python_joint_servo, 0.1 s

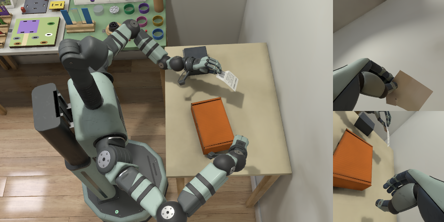R joints 123 62 66 100 48 -23 -92, 525 -247 968, 7 7 -100, 62 78 10, 26, tips 12 20 105, 17 59 105, 3 59 105, -11 59 102. L joints 69 53 77 108 -50 6 -115, 575 96 990, 77 -58 -27, -22 16 -96, 0, tips 13 -34 103, 17 -43 105, 4 -42 104, -10 -37 100. Torso joints 657. Base. Camera 208 -635 2155, 8 46 -88, 96 -26 -5
right.servo_j([2.148, 1.086, 1.144, 1.740, 0.843, -0.394, -1.611])
right.gripper.move(0.026)
right.move_thumb(0.012, 0.020, 0.105)
right.move_index(0.017, 0.059, 0.105)
right.move_middle(0.003, 0.059, 0.105)
right.move_ring(-0.011, 0.059, 0.102)
left.servo_j([1.211, 0.923, 1.350, 1.894, -0.874, 0.106, -2.005])
left.gripper.move(0.000)
left.move_thumb(0.013, -0.034, 0.103)
left.move_index(0.017, -0.043, 0.105)
left.move_middle(0.004, -0.042, 0.104)
left.move_ring(-0.010, -0.037, 0.100)
torso.move(0.657)
base.move(0.000, 0.000, 0.000)

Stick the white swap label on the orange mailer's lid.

right.servo_j([2.159, 1.121, 1.151, 1.813, 0.822, -0.450, -1.660])
right.move_index(0.018, 0.059, 0.106)
left.servo_j([1.263, 0.922, 1.319, 1.873, -0.789, -0.066, -1.886])
left.move_thumb(0.011, -0.044, 0.099)
left.move_index(0.017, -0.034, 0.100)
left.move_middle(0.004, -0.038, 0.103)
left.move_ring(-0.010, -0.036, 0.100)
